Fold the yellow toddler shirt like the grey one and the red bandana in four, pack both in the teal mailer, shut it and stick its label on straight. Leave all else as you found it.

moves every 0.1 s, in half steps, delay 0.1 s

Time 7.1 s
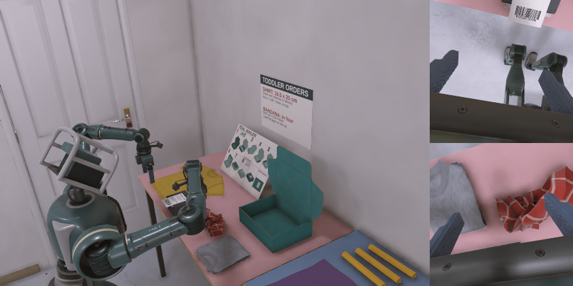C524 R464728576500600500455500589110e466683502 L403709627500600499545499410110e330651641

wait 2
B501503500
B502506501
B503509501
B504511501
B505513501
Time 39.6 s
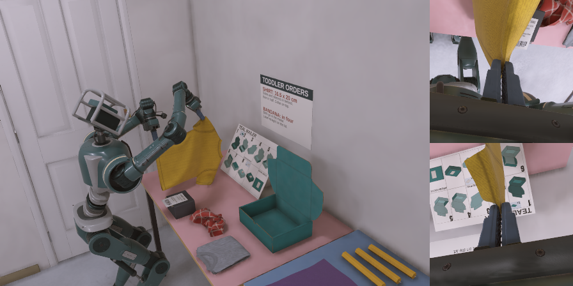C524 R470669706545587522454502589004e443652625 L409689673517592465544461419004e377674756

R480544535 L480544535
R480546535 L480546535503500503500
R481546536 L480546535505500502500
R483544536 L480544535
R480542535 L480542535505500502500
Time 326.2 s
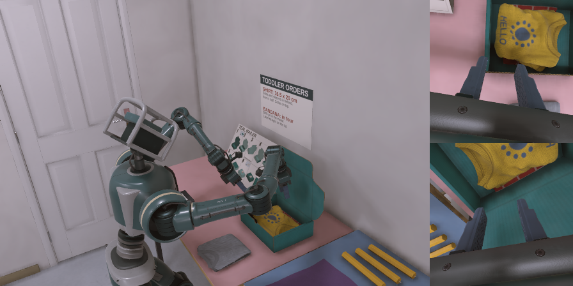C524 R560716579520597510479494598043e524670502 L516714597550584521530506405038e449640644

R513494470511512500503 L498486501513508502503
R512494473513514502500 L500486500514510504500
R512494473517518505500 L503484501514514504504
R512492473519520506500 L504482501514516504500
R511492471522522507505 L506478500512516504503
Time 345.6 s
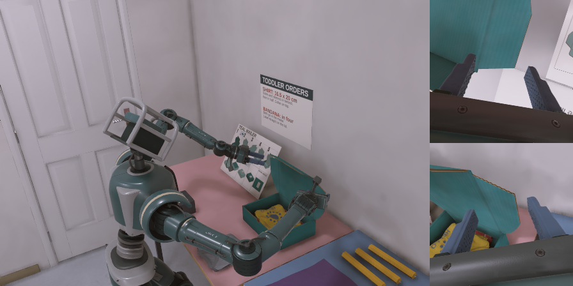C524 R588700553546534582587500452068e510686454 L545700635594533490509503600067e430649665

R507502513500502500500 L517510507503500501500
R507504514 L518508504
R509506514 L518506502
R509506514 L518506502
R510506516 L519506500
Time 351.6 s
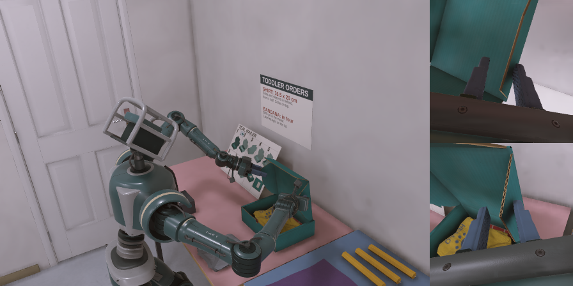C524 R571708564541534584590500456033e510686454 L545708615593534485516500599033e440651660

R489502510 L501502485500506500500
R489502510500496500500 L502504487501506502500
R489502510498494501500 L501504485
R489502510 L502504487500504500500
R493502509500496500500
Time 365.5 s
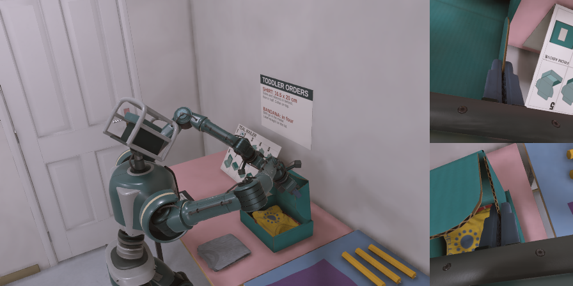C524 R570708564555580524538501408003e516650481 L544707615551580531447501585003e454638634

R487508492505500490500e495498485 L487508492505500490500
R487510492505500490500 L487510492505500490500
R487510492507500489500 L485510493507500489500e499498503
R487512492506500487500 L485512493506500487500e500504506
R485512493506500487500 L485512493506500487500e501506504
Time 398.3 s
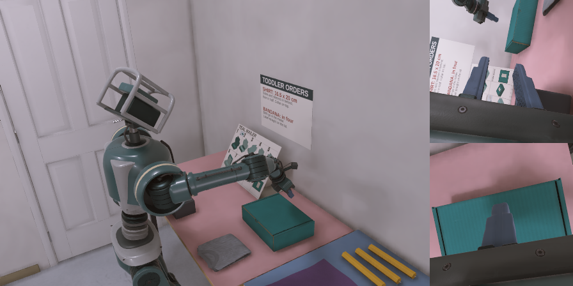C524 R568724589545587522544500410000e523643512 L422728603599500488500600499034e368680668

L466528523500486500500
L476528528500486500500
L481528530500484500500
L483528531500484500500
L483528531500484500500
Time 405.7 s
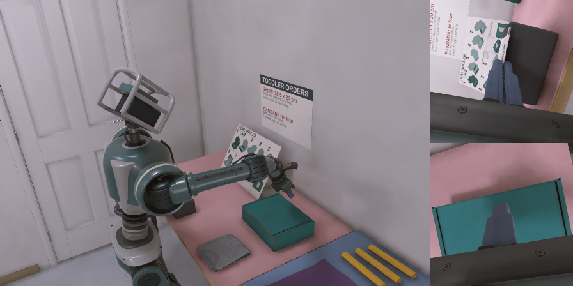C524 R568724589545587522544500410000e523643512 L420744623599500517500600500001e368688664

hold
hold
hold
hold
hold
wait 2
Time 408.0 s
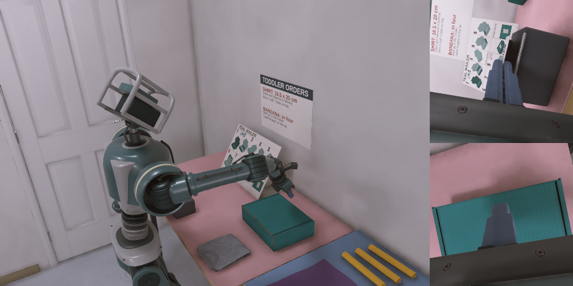C524 R568724589545587522544500410000e523643512 L419738622599500517500600500000e366684666

L499492498
L499494498
L499496498
hold
hold
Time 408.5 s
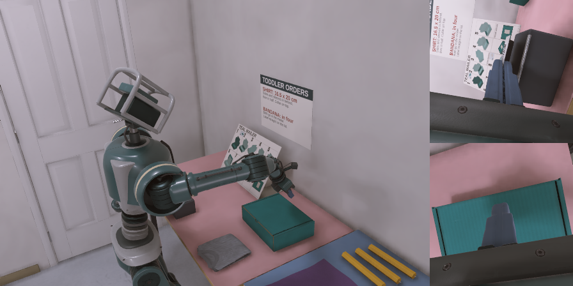C524 R568724589545587522544500410000e523643512 L419736622599500517500600500000e366683666

L502490487500506500500
L501482474500512500500
L504478469500514500500
L506478470500514500500
L510478469500516500500
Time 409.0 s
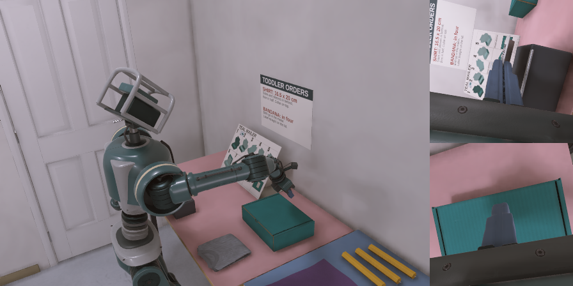C524 R568724589545587522544500410000e523643512 L420732616600500508500600500000e365680667

L512478468500516500500
L515480469500516500500
L519480470500516500500
L526480472500516500500
L534482475500516500500
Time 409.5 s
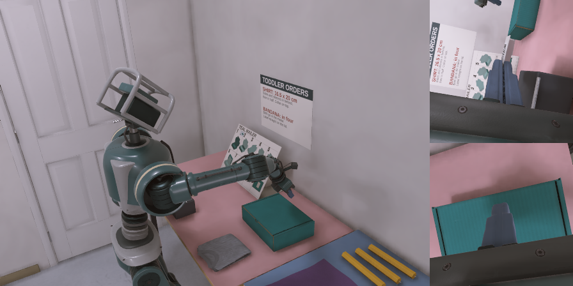C524 R568724589545587522544500410000e523643512 L425726607600500493500600500000e365676668

L541482477500516500500
L545482478500516500500
L548486481500516500500
L552488484500516500500
L550490486500512500500
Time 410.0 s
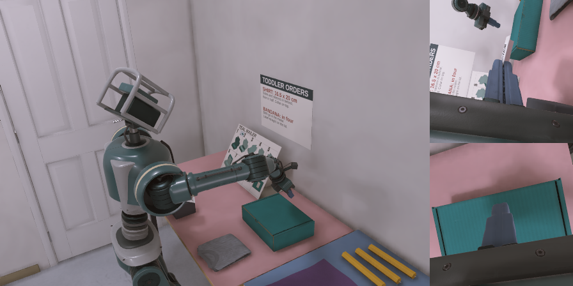C524 R568724589545587522544500410000e523643512 L437722602597500478500600500000e367674670

L549494489501506502500
L550496493e523514505
L553496494501500502500
L554496498501498502500
L555498500501496504500
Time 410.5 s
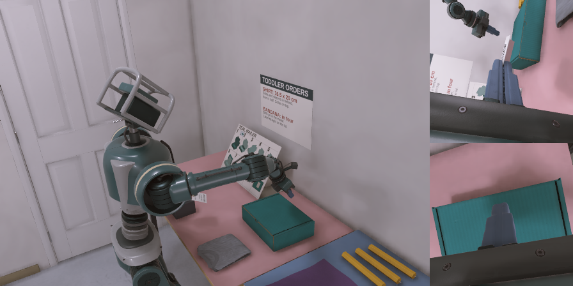C524 R568724589545587522544500410000e523643512 L452720600597502476498600501000e373678671

L558498501501496504500
L560498502499496503500
L560498502499496503500
L559500500501496502500
L557500499501496502500
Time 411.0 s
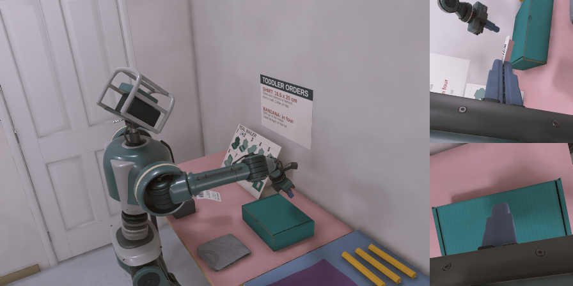C524 R568724589545587522544500410000e523643512 L468720600598504479496600501000e381685670

L556500497501496504500
L557500493501494502500
L556502491500492500500e549534489
L555506489500492500500
L555508487500492500500
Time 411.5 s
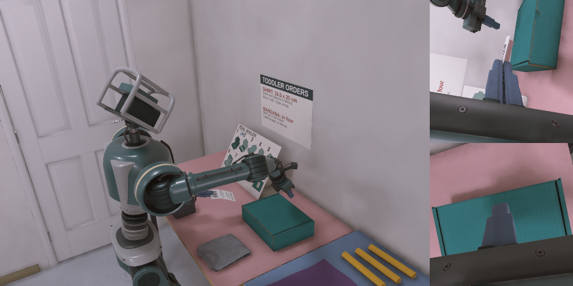C524 R568725589545587522544500410000e523643512 L484720598599505485495600501000e392693667

L555508487500492500500
L555508487500492500500
L554510485501492502500
L553512483501492502500
L553510483500492500500
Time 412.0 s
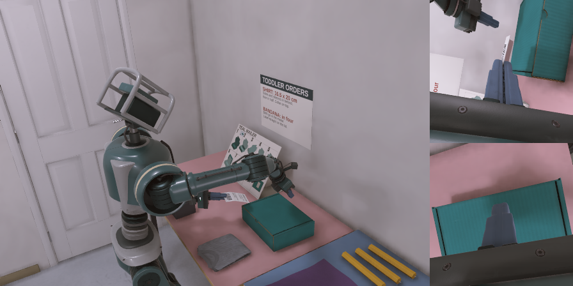C524 R568724589545587522544500410000e523643512 L498723594599506492494600500000e403701662

L552510484500492500500e549522470
L552510484500494500500
L552508484500494500500
L549508483500492500500
L547508483500492500500
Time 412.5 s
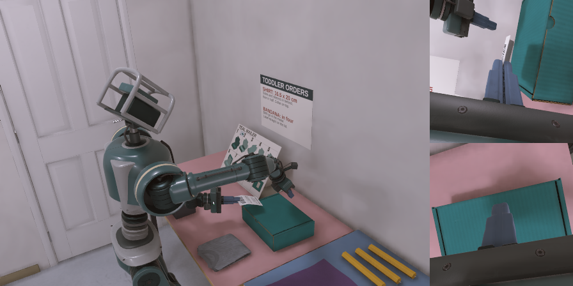C524 R568724589545587522544500410000e523643512 L512725589600505499495600500000e415707653

L545510484500494500500
L546510486500494500500
L545508484498494501500
L543508483498494501500
L541510485500494500500e535502468
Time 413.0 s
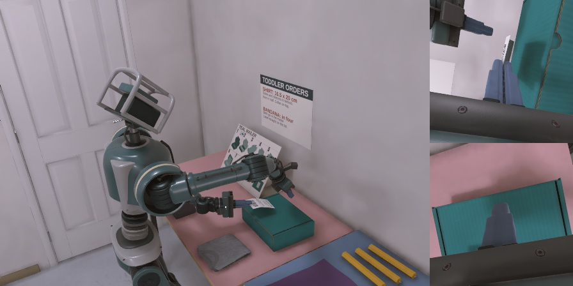C524 R568724589545587522544500410000e523643512 L525728585600505505495600499000e425711643

L541510485500496500500
L539508484500496500500
L537508485500494500500
L536508487500494500500
L534508488498496501500
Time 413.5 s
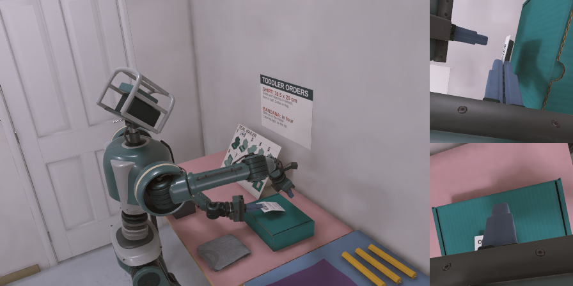C524 R568724589545587522544500410000e523643512 L536730581599505510495600499000e434712634

L533508486498496501500
L529506487500496500500
L516502492
hold
L500502500
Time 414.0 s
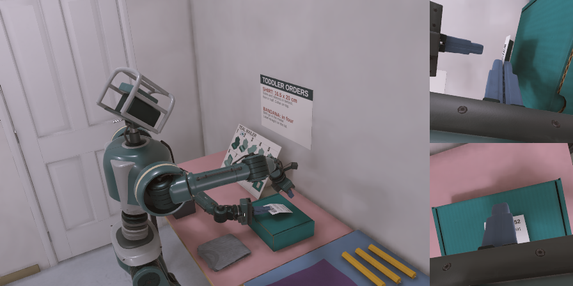C524 R568724589545587522544500410000e523643512 L543731578599505513495600498000e439712626

hold
hold
hold
R497504499499500503500
R493508498496500506500 L500502500
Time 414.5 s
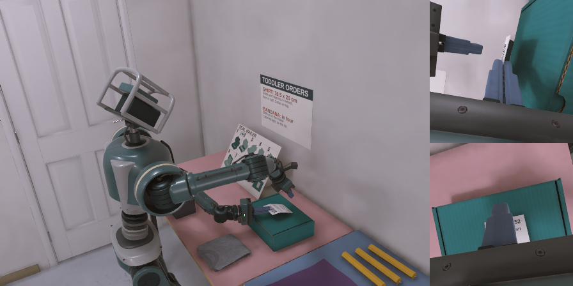C524 R568725589544587522544500410000e523643512 L543732578599505513495600498000e439712626

R491510499496500508500 L500504500499500503500
R494512500497500510500 L500504500
R493512498495500510500 L500504500
R491514499493500511500 L500506500498500501500
R491514499493500511500 L500506500499500503500
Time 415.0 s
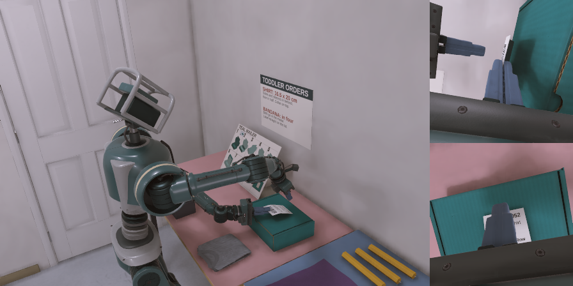C524 R566728588537591518544500410000e523645514 L543733578599506513494600497000e439713626

R491516499495500510500 L500506500
R493516498495500510500 L500506500499500503500
R493516498495500510500 L500508500498500505500
R493516498495500510500 L500508500498500505500
R493516498495500510500 L498508501498500505500
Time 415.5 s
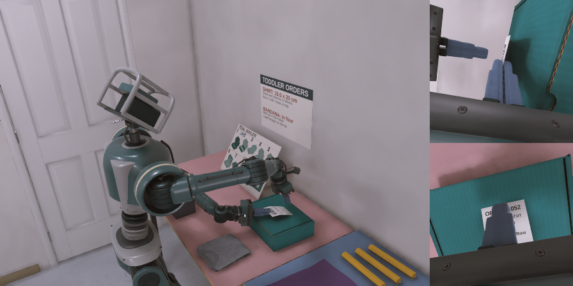C524 R563732588528595513544500410000e523649516 L543735578599510513491599496000e439713625

R493518498495500510500 L497510499498500505500
R493516498496500508500 L499510498498500505500
R493516498496500508500e498506511 L499508498498500505500
R495516498496500508500 L498508501498500505500
R497512499496500508500 L498506501
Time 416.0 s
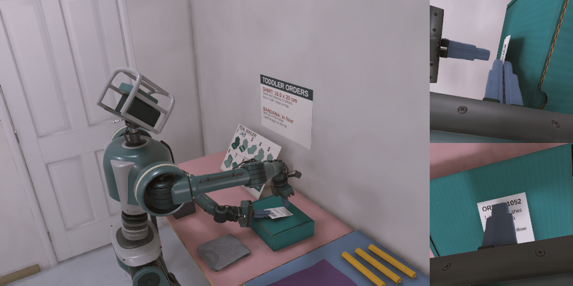C524 R561737587519598509544500410000e522653520 L543737578598515512485599493000e438713625

R497512499498500505500 L500506500499500503500
R497508499499500503500
hold
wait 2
R500504500
R500508500
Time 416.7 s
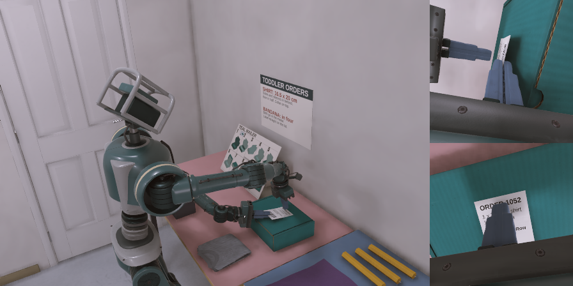C524 R561739587516598508544500410000e522655521 L542738578598517512484598493000e438713625

R500510500
R503508501
R503508501
R500510500
R498510501
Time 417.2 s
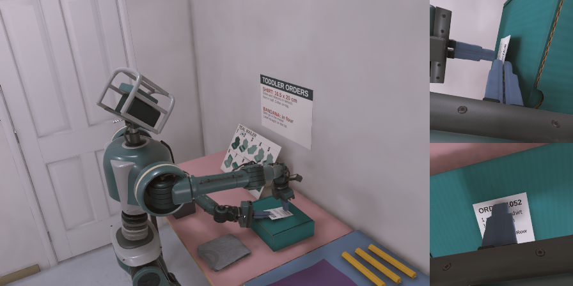C524 R561741587516598508543500410000e521656521 L543738578598517512484598493000e438713625

R500510500
R500510500
R500510500
R500510500
R500510500
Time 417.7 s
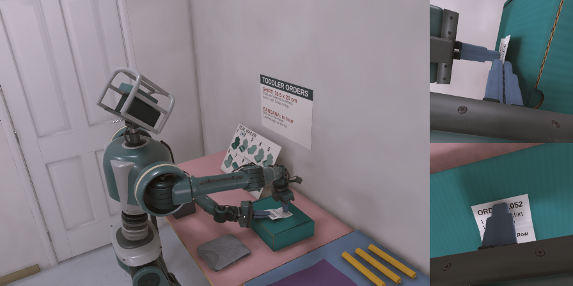C524 R561743587516598508544500410000e521658522 L543738578598517512484598493001e438713625

hold
R500508500
hold
R500510500
hold
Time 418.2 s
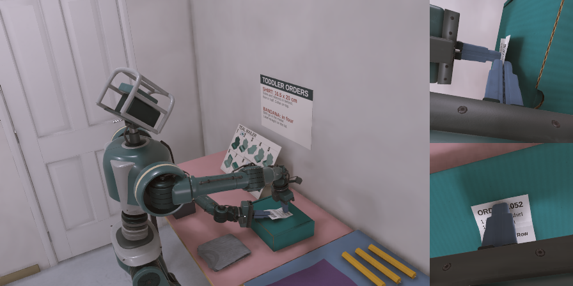C524 R561743587516598508544500410000e521658522 L543738578598517512484598492001e438713625

hold
hold
L499498498
L500494500500500500513
L500492500
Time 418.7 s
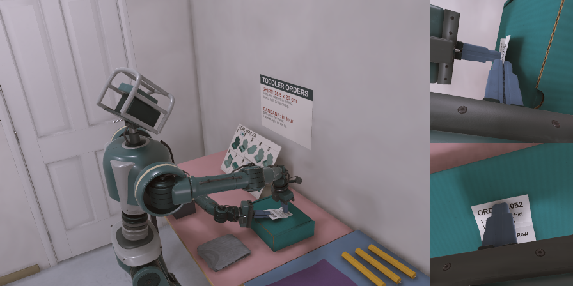C524 R561743587516598508544500410000e521658522 L543738578598517513484598492001e439713625

L499492498
L498494501
L496498501
L494500500
L491500499e498498507
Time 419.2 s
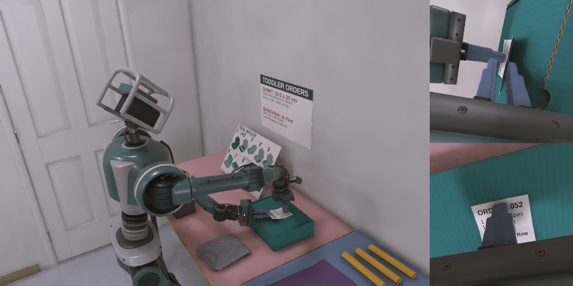C524 R561743587516598508544500410000e521658522 L542736577598516512484598492014e438713626

L487500498
L485498499
R500512500 L482500498
L482498498
L480498497
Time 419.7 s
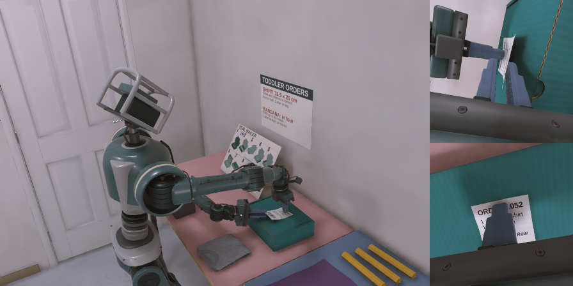C524 R561743587516598508544500410000e521658522 L538735577598516512484598493014e436714628

L478498497
L478496499
L480496498
L484498497
L487498498
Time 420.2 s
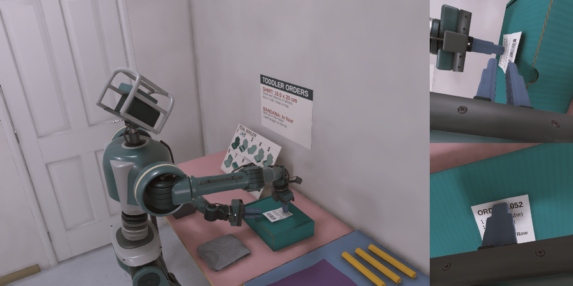C524 R561743587516598508544500410000e521658522 L532734576598516512484598493014e433715629

L494498500
hold
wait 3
L503502501
hold
hold
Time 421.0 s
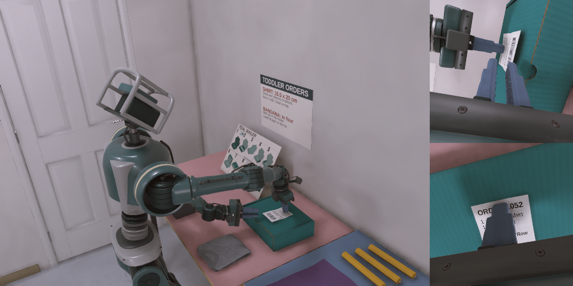C524 R561743587516598508544500410000e521658522 L530734576598516513484599493014e432715630

R500504500 L494492506500502500506
R499496498 L485484512500504500515
R495488498 L478480516
R492480494 L474478518500504500509
R485484493 L473478518500504500500e485486537
